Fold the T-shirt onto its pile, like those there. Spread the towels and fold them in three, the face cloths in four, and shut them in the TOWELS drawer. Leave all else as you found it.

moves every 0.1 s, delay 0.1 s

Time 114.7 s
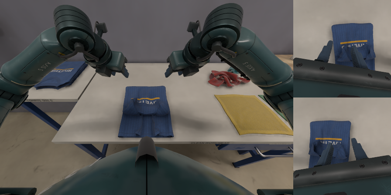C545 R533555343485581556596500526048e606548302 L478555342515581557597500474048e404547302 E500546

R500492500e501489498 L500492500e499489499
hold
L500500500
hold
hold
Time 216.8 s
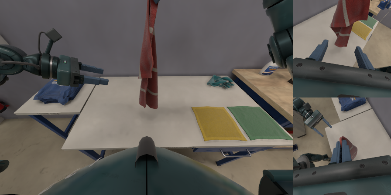C545 R511501354430571511516500599003e586515309 L467551332574551545552500415071e373545258 E500546

L530490493495483505500
L529490494496483505500
L529491495496483504500
L528492495495483504500e538483555
L528492495495483503500
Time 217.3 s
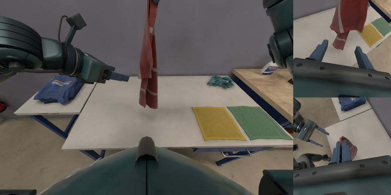C545 R511501354430571511516500599003e586515309 L484545328552561560575500434071e385544283 E500546

L528492495496483503500
L527494496496483503500
L525496497495483503500
L523497498496484502500e546470521
L520498498497486501500e537467511
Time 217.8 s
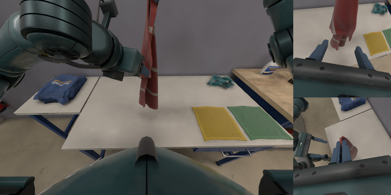C545 R511501354430571511516500599003e586515309 L498542326528568567592500461071e411530307 E500546

L516498499497489501500e528473506
L511499499498492500500e519482503
L505500500499496500500
L501500500
hold
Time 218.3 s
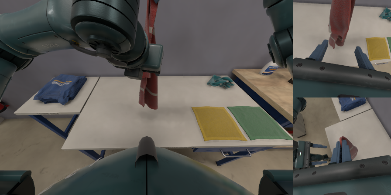C545 R511501354430571511516500599003e586515309 L504541326517571569597500476071e425518310 E500546

hold
hold
hold
hold
hold
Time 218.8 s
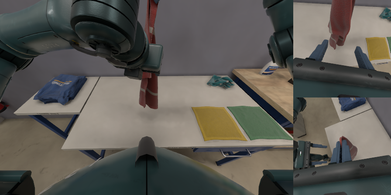C545 R511501354430571511516500599003e586515309 L504541326517571569597500476071e425518310 E500546

hold
hold
hold
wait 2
L502503503e499497499
L504506507500500500497e499497499
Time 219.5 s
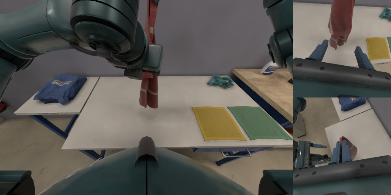C545 R511501354430571511516500599003e586515309 L504541326517571568597500476071e425519310 E500546

L506510512500500499500e501501500
L507513514500500499497e502509503
L507516517e503512504
L507518518
L506518517
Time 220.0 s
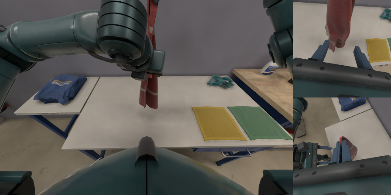C545 R511501354430571511516500599003e586515309 L507547332517571569597500476065e425521311 E500546

L505516515500500500495
L503512512
L502509508
L501504504
hold
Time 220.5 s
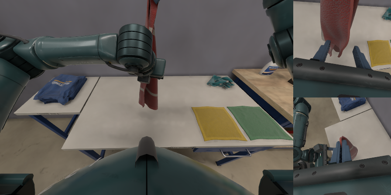C545 R511501354430571511516500599003e586515309 L509555340517571568597500476060e426526312 E500546

L500500500
hold
L500500500500500500460
L500500500500500500460
L500500499500500500460
L500500499500500500460
